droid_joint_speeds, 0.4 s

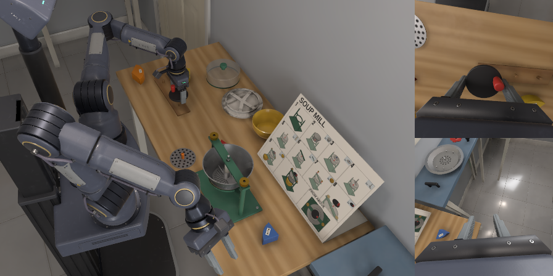R joints 45 -17 13 121 136 -38 51, 308 -490 305, 29 -50 -82, -86 -51 0, 42. L joints 75 61 85 116 99 -86 -129, 380 328 104, 0 0 -100, -21 98 0, 78. Torso joints 539. Base. Camera 152 -863 1225, 19 63 -76, 96 -28 0

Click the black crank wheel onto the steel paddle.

[0.00, 0.00, 0.00, -0.01, 0.01, -0.01, -0.01, 0.61, -0.19, -0.16, 0.09, 0.11, 0.21, -0.03, 1.01, 0.38, -0.002, 0.000, 0.000, 0.000]
